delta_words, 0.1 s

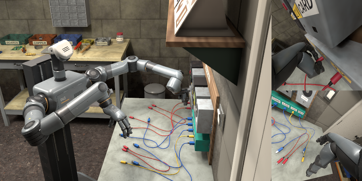R -103 800 1176, 0 100 0, 82 0 -57, 96, tips 17 -13 122, 29 106 123, 6 107 125, -18 107 121. L 303 924 1637, 23 97 -2, -35 6 -94, 2, tips 29 -32 108, 25 -55 110, 6 -45 64, -14 -43 56. Base. Camera 1002, -1 45 89, 100 3 0

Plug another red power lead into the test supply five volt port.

R right 1 L left 2 down 1 ccw 2 tipright 1 open 1t500500500i500499500m500500500r500500500 B500500500
